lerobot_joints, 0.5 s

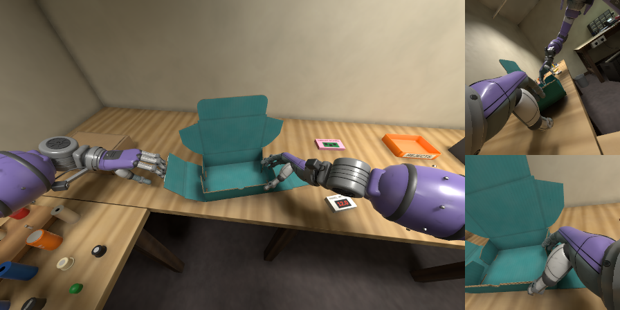R joints 75 67 -75 122 38 -30 96, 471 -111 66, 3 71 -71, 99 -9 -6, 89, tips 15 -5 124, 22 98 125, 3 100 125, -12 94 122. L joints 63 68 -50 86 145 -69 -94, 445 241 82, 5 -54 -84, -8 84 -54, 49, tips 15 -15 124, 21 -79 125, 4 -79 125, -12 -80 121. Torso joints 440. Base. Head 0 46. Camera 163 0 474, 69 0 -72, 0 -100 0
{"right_j1.pos": 74.9, "right_j2.pos": 66.6, "right_j3.pos": -75.3, "right_j4.pos": 122.4, "right_j5.pos": 37.8, "right_j6.pos": -30.3, "right_j7.pos": 95.6, "right_grip.pos": 92, "right_thumb_x.pos": 14.6, "right_thumb_y.pos": -4.9, "right_thumb_z.pos": 124.1, "right_index_x.pos": 22.1, "right_index_y.pos": 97.6, "right_index_z.pos": 125.3, "right_middle_x.pos": 3.5, "right_middle_y.pos": 99.9, "right_middle_z.pos": 125.1, "right_ring_x.pos": -12.4, "right_ring_y.pos": 94.1, "right_ring_z.pos": 121.7, "left_j1.pos": 62.6, "left_j2.pos": 67.5, "left_j3.pos": -50.4, "left_j4.pos": 86.0, "left_j5.pos": 145.0, "left_j6.pos": -68.5, "left_j7.pos": -94.1, "left_grip.pos": 51, "left_thumb_x.pos": 15.0, "left_thumb_y.pos": -14.7, "left_thumb_z.pos": 124.3, "left_index_x.pos": 21.2, "left_index_y.pos": -79.0, "left_index_z.pos": 125.4, "left_middle_x.pos": 4.3, "left_middle_y.pos": -79.1, "left_middle_z.pos": 125.2, "left_ring_x.pos": -12.5, "left_ring_y.pos": -80.0, "left_ring_z.pos": 121.4, "t1.pos": 439.8, "forward.pos": 0.0, "left.pos": 0.0, "turn_left.pos": 0.0, "pan.pos": -0.1, "tilt.pos": 46.1}

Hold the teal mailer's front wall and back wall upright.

{"right_j1.pos": 75.0, "right_j2.pos": 66.5, "right_j3.pos": -75.4, "right_j4.pos": 122.2, "right_j5.pos": 38.1, "right_j6.pos": -30.3, "right_j7.pos": 95.4, "right_grip.pos": 94, "right_thumb_x.pos": 14.6, "right_thumb_y.pos": -6.3, "right_thumb_z.pos": 123.6, "right_index_x.pos": 21.2, "right_index_y.pos": 100.6, "right_index_z.pos": 124.7, "right_middle_x.pos": 4.0, "right_middle_y.pos": 102.9, "right_middle_z.pos": 124.7, "right_ring_x.pos": -12.5, "right_ring_y.pos": 99.6, "right_ring_z.pos": 121.3, "left_j1.pos": 68.6, "left_j2.pos": 65.5, "left_j3.pos": -53.7, "left_j4.pos": 95.8, "left_j5.pos": 138.9, "left_j6.pos": -59.7, "left_j7.pos": -82.7, "left_grip.pos": 52, "left_thumb_x.pos": 15.1, "left_thumb_y.pos": -14.2, "left_thumb_z.pos": 124.3, "left_index_x.pos": 21.2, "left_index_y.pos": -79.2, "left_index_z.pos": 125.5, "left_middle_x.pos": 4.3, "left_middle_y.pos": -79.2, "left_middle_z.pos": 125.2, "left_ring_x.pos": -12.4, "left_ring_y.pos": -80.2, "left_ring_z.pos": 121.4, "t1.pos": 440.0, "forward.pos": 0.0, "left.pos": 0.0, "turn_left.pos": 0.0, "pan.pos": 0.0, "tilt.pos": 46.1}
